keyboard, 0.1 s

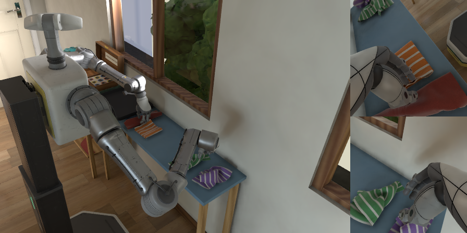R 155 984 1150, -27 94 20, 60 0 80, 31, tips 15 27 134, 25 75 136, 7 74 135, -11 43 71. L -179 1083 1575, -19 95 24, -61 -31 73, 22, tips 15 -31 134, 25 -70 136, 7 -70 135, -11 -43 72. Base. Camera 1137, 1 56 83, 100 -3 0

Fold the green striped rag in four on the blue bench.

R> x1 L> d3 r8 s7 k1 q1 l1
